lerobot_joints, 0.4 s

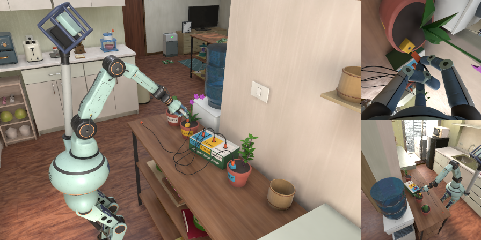R joints -5 21 106 -79 25 104, 616 -47 176, 63 -35 -70, 60 -36 72, 15, tips 0 28 100, 9 3 144, -9 3 145. Torso joints 284. Base. Camera -182 -1401 1017, 42 77 -48, 88 -48 1
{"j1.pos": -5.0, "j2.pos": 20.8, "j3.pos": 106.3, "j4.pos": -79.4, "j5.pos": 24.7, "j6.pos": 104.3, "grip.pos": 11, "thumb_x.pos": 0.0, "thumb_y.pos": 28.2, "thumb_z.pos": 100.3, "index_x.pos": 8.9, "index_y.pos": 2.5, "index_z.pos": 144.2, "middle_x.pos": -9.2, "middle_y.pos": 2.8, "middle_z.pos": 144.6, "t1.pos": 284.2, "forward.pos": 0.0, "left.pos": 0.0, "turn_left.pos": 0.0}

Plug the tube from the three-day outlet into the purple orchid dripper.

{"j1.pos": -5.2, "j2.pos": 21.8, "j3.pos": 106.6, "j4.pos": -81.8, "j5.pos": 24.7, "j6.pos": 107.2, "grip.pos": 0, "thumb_x.pos": 0.0, "thumb_y.pos": 28.1, "thumb_z.pos": 100.3, "index_x.pos": -0.9, "index_y.pos": 1.0, "index_z.pos": 139.2, "middle_x.pos": -1.0, "middle_y.pos": 3.1, "middle_z.pos": 141.2, "t1.pos": 284.2, "forward.pos": 0.0, "left.pos": 0.1, "turn_left.pos": 0.0}
